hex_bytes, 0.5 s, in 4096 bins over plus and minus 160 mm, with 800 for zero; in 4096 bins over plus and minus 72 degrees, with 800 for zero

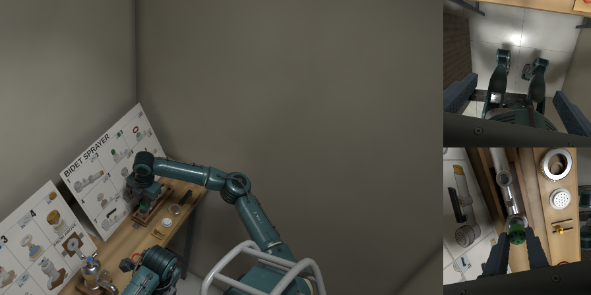R -108 1187 867, 0 100 1, 88 0 -48, 24. L -21 1036 449, 0 100 0, 56 0 83, 110. Base. Camera 2116, 10 71 70, 99 -14 0

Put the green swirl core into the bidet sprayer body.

7F77F895A800800800D3A800800800800800800000800800800
